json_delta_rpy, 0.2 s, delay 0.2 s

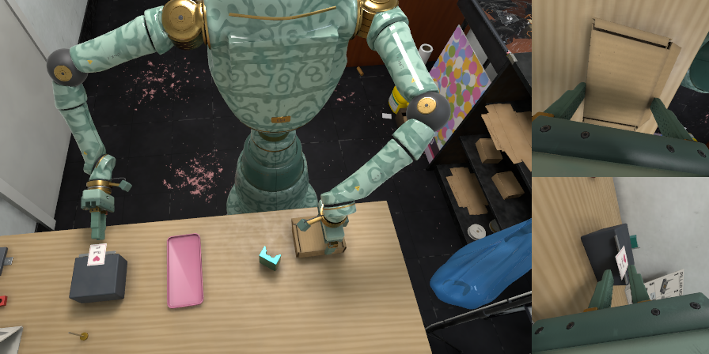R 430 -552 83, 97 0 -25, 25 0 97, 24. L 479 92 50, 0 -1 -100, -100 -1 0, 100. Base. Camera 835 -124 1046, -49 6 -87, 11 99 0

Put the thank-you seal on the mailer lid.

{"right": {"position": {"x": 6.2, "y": -0.6, "z": -0.6}}, "left": {"position": {"x": 1.1, "y": 0.6, "z": -3.2}, "grip": 0.87}}
